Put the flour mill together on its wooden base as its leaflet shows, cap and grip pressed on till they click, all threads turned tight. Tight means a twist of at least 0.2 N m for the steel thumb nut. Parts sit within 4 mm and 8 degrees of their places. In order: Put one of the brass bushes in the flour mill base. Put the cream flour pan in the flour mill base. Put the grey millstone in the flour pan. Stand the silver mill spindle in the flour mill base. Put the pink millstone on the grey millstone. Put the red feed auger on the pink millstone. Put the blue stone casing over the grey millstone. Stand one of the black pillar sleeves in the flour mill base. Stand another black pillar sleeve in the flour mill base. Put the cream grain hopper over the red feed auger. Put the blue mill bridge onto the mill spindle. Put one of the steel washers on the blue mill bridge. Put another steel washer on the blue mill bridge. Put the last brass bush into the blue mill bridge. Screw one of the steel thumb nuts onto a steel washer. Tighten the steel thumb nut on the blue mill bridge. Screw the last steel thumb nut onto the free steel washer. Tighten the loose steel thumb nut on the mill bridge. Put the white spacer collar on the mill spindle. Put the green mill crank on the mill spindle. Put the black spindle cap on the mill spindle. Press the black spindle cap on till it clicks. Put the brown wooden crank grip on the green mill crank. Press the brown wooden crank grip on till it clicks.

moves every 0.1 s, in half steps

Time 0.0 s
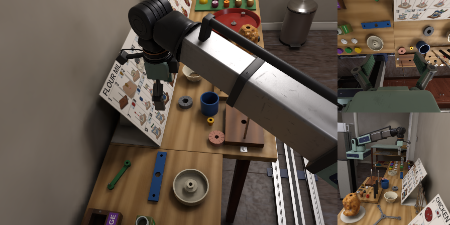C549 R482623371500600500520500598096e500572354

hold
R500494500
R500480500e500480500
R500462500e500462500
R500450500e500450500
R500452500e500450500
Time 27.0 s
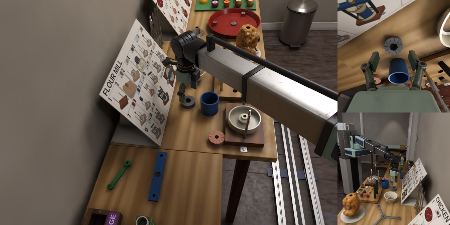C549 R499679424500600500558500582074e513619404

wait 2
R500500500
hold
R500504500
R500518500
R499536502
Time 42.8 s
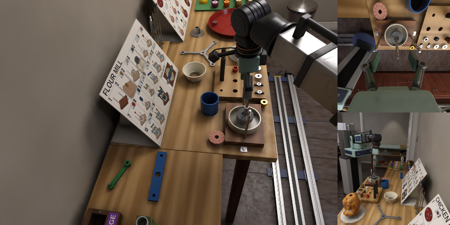C549 R540641388510599499511500599074e550586367

R421568464496480468500
R423584464498482470500
R428592466499484473500
R436598470501484475500
R445604475500486477500
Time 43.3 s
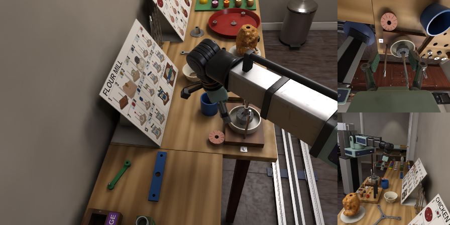C549 R526658381529596500500500600074e526602362

R454608479499488481500
R465606484500490484500
R478594490501492488500
R487570494
R497538497
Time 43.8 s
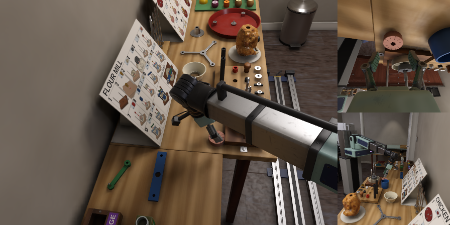C549 R519680378541591503492500600074e514622359

hold
R500502500
hold
hold
R500520500
R501540498
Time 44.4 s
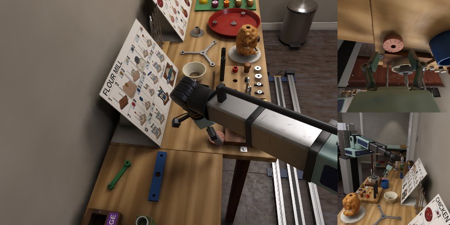C549 R519681378540591503492500600074e513624359

R501554498
R500552500
R500536500
hold
hold
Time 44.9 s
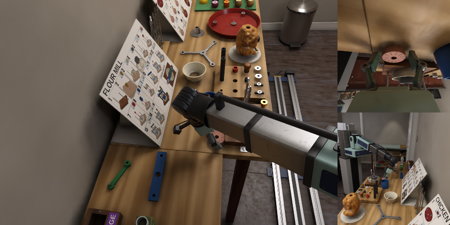C549 R519690378540591503492500600074e513632359

hold
R500500500500498500475
hold
hold
hold
hold
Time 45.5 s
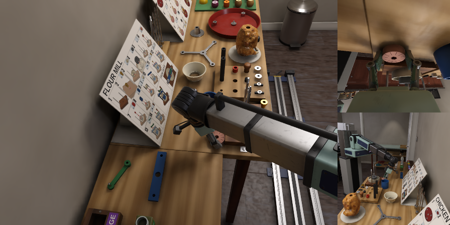C549 R519690378540591504491500600057e513632358

hold
R500494500
R499470502
R501440502
R503404503500496500500
R510380503498492499500
